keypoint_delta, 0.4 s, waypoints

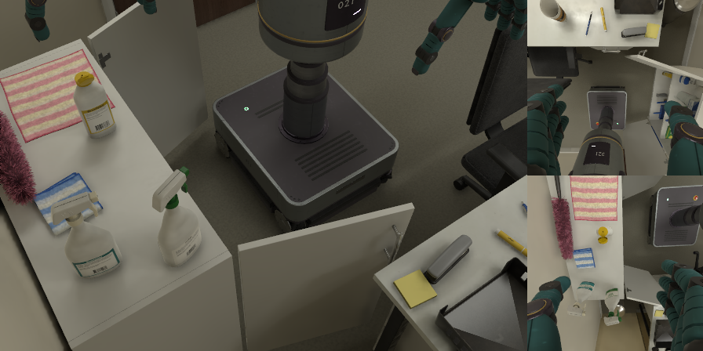R -349 743 933, -1 100 -1, 86 1 51, 187, tips 0 -109 232, 37 106 235, 0 106 235, -37 106 235. L 412 806 908, 0 100 0, -84 0 -55, 202, tips 0 120 232, 37 -117 234, 0 -117 234, -37 -117 234. Camera 2057, -1 82 58, 100 1 0

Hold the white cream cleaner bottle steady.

R506520538504492525491507429t500510500i500481499m500481499r500481499 L500500501501499500501499500
